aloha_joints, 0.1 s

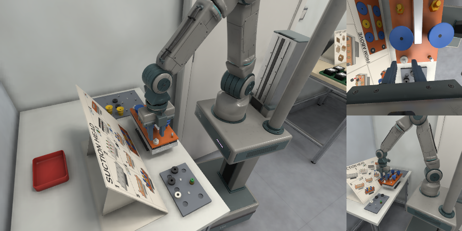R joints -23 16 -8 122 3 42 93, 446 111 125, 0 0 -100, -99 -17 0, 33. Torso joints 526. Base. Camera 586 590 621, -30 -72 -63, -94 33 7
[-0.408, 0.273, -0.144, 2.134, 0.054, 0.737, 1.629, 0.30, 0.526, 0.000, 0.000, 0.000]

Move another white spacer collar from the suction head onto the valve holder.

[-0.404, 0.303, -0.141, 2.150, 0.061, 0.692, 1.622, 0.30, 0.526, 0.000, 0.000, 0.000]
